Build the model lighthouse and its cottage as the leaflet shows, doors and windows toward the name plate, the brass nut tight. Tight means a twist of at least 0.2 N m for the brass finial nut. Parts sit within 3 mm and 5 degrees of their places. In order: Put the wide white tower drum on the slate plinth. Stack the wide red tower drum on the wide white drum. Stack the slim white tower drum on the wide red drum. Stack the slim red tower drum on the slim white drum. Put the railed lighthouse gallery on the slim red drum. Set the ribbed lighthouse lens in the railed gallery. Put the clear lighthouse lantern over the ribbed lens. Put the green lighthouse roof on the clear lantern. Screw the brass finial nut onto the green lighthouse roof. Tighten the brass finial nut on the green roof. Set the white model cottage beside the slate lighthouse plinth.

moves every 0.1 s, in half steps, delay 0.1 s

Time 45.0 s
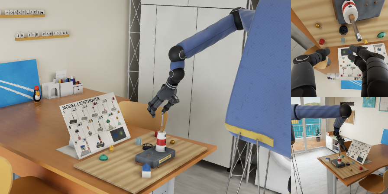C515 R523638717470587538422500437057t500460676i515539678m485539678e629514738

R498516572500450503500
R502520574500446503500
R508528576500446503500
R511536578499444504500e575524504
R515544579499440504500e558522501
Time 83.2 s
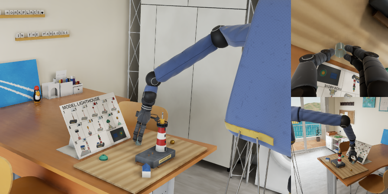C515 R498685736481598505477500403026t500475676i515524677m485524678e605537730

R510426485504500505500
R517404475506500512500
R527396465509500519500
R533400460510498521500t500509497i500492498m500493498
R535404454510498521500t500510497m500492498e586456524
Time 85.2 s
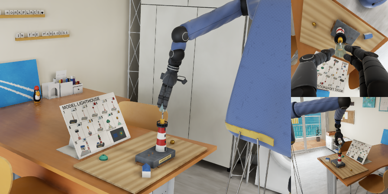C515 R529622697480598506477501403026t500475676i515524678m485524678e635494737

hold
R502500497504500498500
R502504497505500496500
R501508496505500496500
R501508496
R502510497
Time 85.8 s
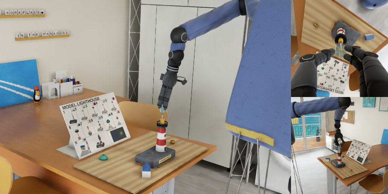C515 R530623697482598508477504403026t500475676i515524678m485524678e632494736

R501516498
R500530497
R500540497
R501540496e493526503
R501534496502500501500
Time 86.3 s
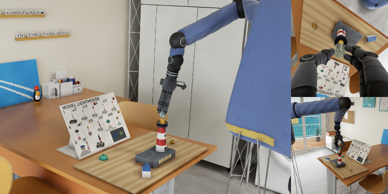C515 R530630697483598508477504403026t500475676i515524678m485524678e630499737

R501534496
R501536496
R500528497
R500518497
R500506497
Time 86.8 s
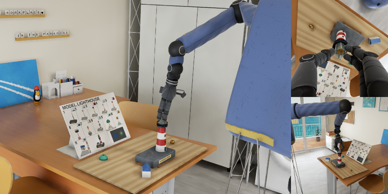C515 R529640697483598509477505403026t500475676i515524678m485524678e628505737

hold
hold
Rt500508497i500494498m500494498
Rt500503499i500498499m500498499
Rt500499500i500501500m500501500
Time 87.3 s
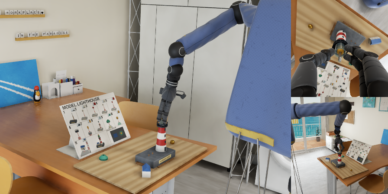C515 R529641697482598509477504403026t500475676i515524678m485523678e628506737

Rt500498500i500502500m500502500
Rt500497500i500504500m500504500
Rt500496500i500505500m500505500
Rt500495500i500507501m500506500
Ri500507501
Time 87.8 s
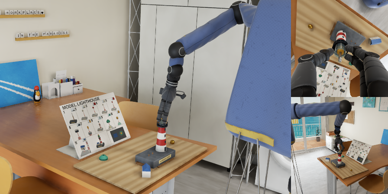C515 R529641697482598509477504403034t500471676i515527677m485527677e628506737

Ri500506501
Ri500502500
R500494497i500499500
R500482497
R500470497
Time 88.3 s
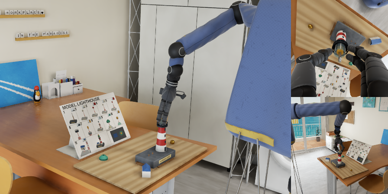C515 R529641697482598509477505403043t500467676i515533678m485531678e628506737

R501466496e506480499
R502472497
R501484498
hold
hold
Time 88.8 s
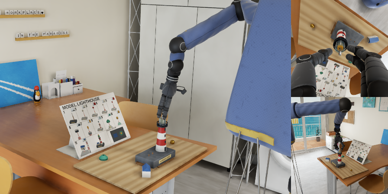C515 R530634697482598509477505403042t500467676i515532678m485531678e629501737

hold
Rm500501500
R501496496t500491503i500508502m500509503
Rt500474506i500526505m500527506
Rt500452503i500546503m500540504
Rt500455498i500547498m500548497
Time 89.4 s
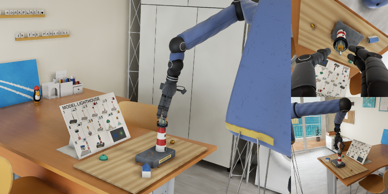C515 R530634697482598509477505403062t500457680i515541681m485542681e629501737

Rt500469495i500530496
Rt500485495i500517495m500519495
Rt500493498
Rt500496499i500504499
hold
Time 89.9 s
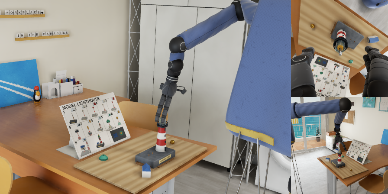C515 R530634697482598509477505403152t500410677i515589678m485589678e629501737

R498494496
R489482495
R474470492t500506500i500495500m500495500
R443472484502498504500t500513500i500488500m500488500
R414484479505496511500m500488500e444502485
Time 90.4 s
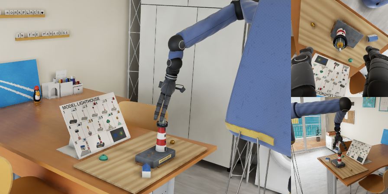C515 R527631696482598509477505403152t500409677i515589679m485589678e627499736

R403504478507494517500t500510499i500490499m500489499e448518488
R406522481508494523500t500507500i500490500m500489500e463534494
R412538480508492527500t500506500i500489500m500488500e474554499
R416548480508492527500t500506500i500489500m500488500e474566499
R419556483506492523500t500507500i500489500m500488500e469568495
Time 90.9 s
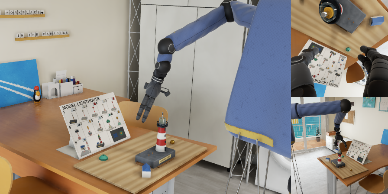C515 R502634692467593513481507402122t500425677i515571678m485569678e613505733

R421562484504494515500t500507500i500489500m500488500e455566488
R421566484500494503500t500508500i500489500m500488500e436558477
R424568483497494490500t500508500i500489500m500488499e419552465
R427570486493494478500t500509500i500488499m500488494e401542453
R430568488491496471500t500509499i500488493m500488488e387540435
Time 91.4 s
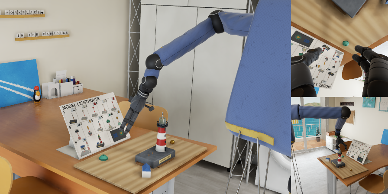C515 R480651688460591511487507401093t500437677i515554678m485551678e596519727

R436564490493496468500t500510500i500488488m500489485
R444564490494496467500t500509500i500490485m500496493
R445564491494496467500t500512493i500496492m500498494
R447564492495496469500t500512489i500498495m500499498
R452566488498498479500t500512485i500499498m500499498
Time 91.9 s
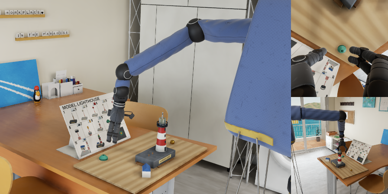C515 R464670685489599502492501400062t500452675i515536663m485536663e566530707

R456562489500498486500t500507496i500497498m500498499
R470548494t500497503i500500499m500500499
R482530495t500499500
R494514498502500501500t500501496i500500499m500499500
Rt500505496i500497499m500497500
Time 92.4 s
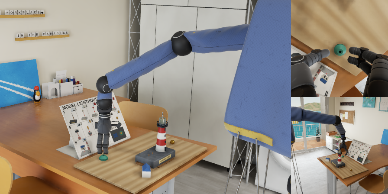C515 R454685683501600500494500400052t500460667i515535661m485535661e550544687

Rt500501496i500501500m500500501
Ri500501500m500501500
Rm500502500
Rt500500499
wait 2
R500510497
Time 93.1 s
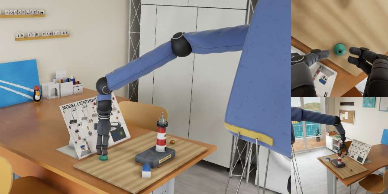C515 R454685683501600500494500400049t500463660i515535661m485535661e549545687

R497524498
R497534498e482530470
R498536496
R498528496502500501500
R501516498
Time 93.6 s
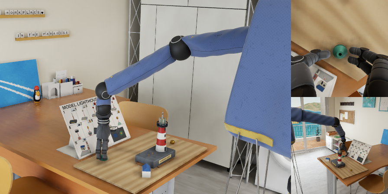C515 R453692683501600500494500400049t500463660i515535661m485535661e547549683

R501506498
hold
hold
Rt500505499i500495499m500495499
hold
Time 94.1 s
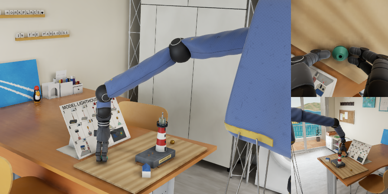C515 R453695683500600500494500400049t500464660i515535661m485535661e547551682

hold
Rt500506500i500495500m500495500
Rt500506500i500495500
Rt500501500i500500501m500500501
Rt500502498i500498499m500499499
Rt500505497i500496498m500496498
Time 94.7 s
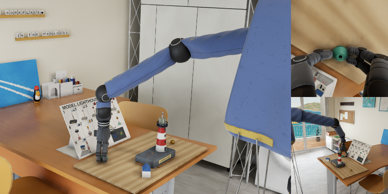C515 R453695684501600500494500400038t500469659i515530660m485530660e547551682

Rt500507497i500494498m500495498
hold
R504488498t500507497i500494498m500495498
R508470499
R520444502
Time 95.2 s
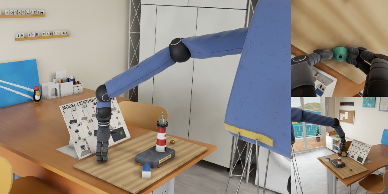C515 R454694683501600500494501400037t500470658i515529660m485529659e547551683

R538420505t500507498
R553410508
R559408507
R563410508e549430559
R564412510
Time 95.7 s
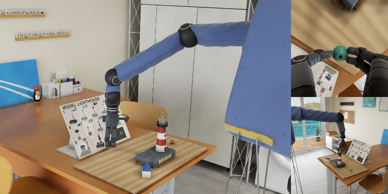C515 R466673686500600501494501400036t500470658i515529660m485529659e558534699

R566416510
R569418509
R574420510
R575422511e564444545
R580426512e565448540
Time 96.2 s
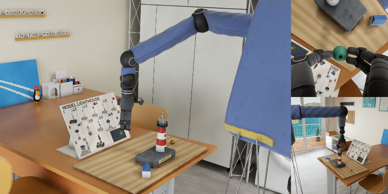C515 R484651689499600501494501400036t500471658i515529660m485529659e576517715

R582430511e568450538
R585436511
R586436514
R587446512
R584456512
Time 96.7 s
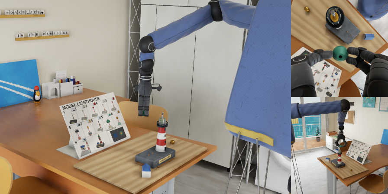C515 R507634693500600501494501400036t500471658i515529660m485529659e597502726

R575468511e564480523
R569482509e558484519
R557492506
R547502503
R532506503
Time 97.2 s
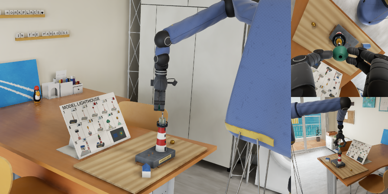C515 R525629696500600501494501400036t500471658i515529660m485529659e615497732

R519508501
R510504500
hold
hold
hold
hold
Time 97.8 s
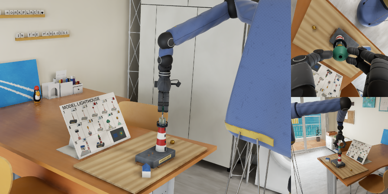C515 R529631697501600501494501400036t500471658i515529660m485529659e619498734

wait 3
R501500496
R500502497498500499500
R500506497
R500508497
R501510498
R500508497
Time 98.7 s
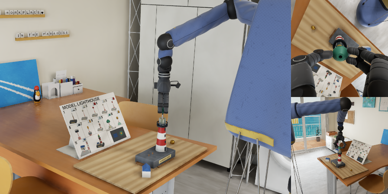C515 R529633697501600500494500400036t500471658i515529660m485529659e618499734

R500504497
hold
hold
R500508497
R500520497
R501526496
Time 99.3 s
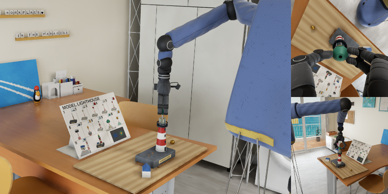C515 R529635697501600500494500400036t500471658i515529660m485529659e618501734

R501524496
R501520496
R500510497t500505498i500495498m500496499
R501504498t500502500i500498500m500499500
Rt500499500i500501500m500501500e502500501
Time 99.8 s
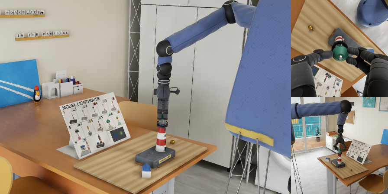C515 R529641697501600500494500400036t500470658i515529660m485530659e616505734

Rt500498500i500502500m500502500
Rt500496500i500503500m500503500
Rt500495500i500504501m500504502
Ri500504501m500504503
Rt500497501m500502501
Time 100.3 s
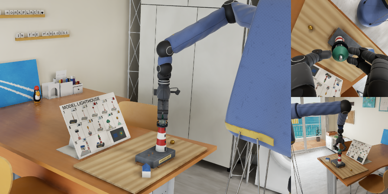C515 R529641697501600500494500400044t500466658i515533660m485533660e616505734

R501496496
hold
hold
hold
R501480498
R502458501499494502500t500503499i500497499m500497499
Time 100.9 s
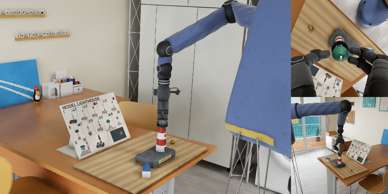C515 R529641697501600500494500400049t500464659i515535661m485535661e616505734

R501434508503474507500t500502499i500498499m500499499
R501422520508454510500t500503499i500497499m500497499e542442503
R496436537512442514500m500499499
R496464551516440516500t500501500m500499500
R498496555519442518500
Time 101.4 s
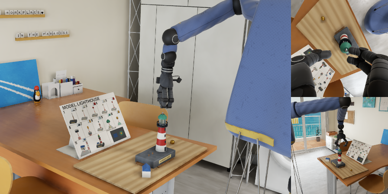C515 R528626704492600505529507405043t500467658i515532660m485532660e625493735

R501516554523444519500e557510513
R506530551527446517500e556524515
R508538547530446516500e571558521
R516550548532444510500e569568519
R522560549534440504500e557554513
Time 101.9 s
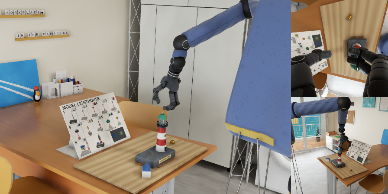C515 R529632719472594518570533436043t500467658i515532660m485532660e640498738

R526568550532436496500e536540508
R532578549528438485500e518536505
R531580546512456479500e513560506
R532582545497476473500e508586506
R533578540486488471500e486572502
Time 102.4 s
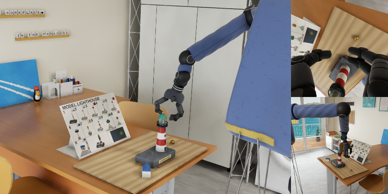C515 R536652733473594521594530484043t500467658i515532660m485532660e647510740

R533576533481496472500e458544500
R529576528480498473500
R530584523480498473500e451572493
R524576522487500481500e469580493
R521572515494500488500e474562492
